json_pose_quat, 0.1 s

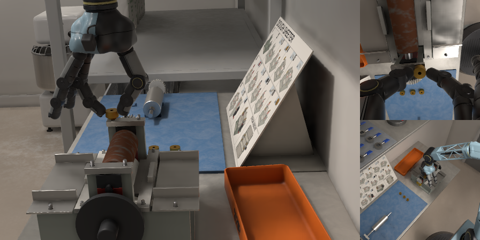R 647 -190 200, 1 0 -100, -100 6 -1, 21, tips 0 -24 175, 30 99 175, 0 21 178, -30 94 177. Camera 892 -1082 503, -12 93 -35, 99 12 -4
{"arm": {"position": [0.647, -0.190, 0.200], "rotation": [0.005, -0.686, 0.727, -0.001], "gripper": 0.021, "thumb": [0.000, -0.024, 0.175], "index": [0.030, 0.099, 0.175], "middle": [0.000, 0.021, 0.178], "ring": [-0.030, 0.094, 0.177]}}

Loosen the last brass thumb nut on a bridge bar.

{"arm": {"position": [0.646, -0.190, 0.200], "rotation": [0.004, -0.686, 0.728, -0.001], "gripper": 0.034, "thumb": [0.000, -0.031, 0.175], "index": [0.030, 0.112, 0.167], "middle": [0.000, 0.028, 0.177], "ring": [-0.030, 0.110, 0.168]}}
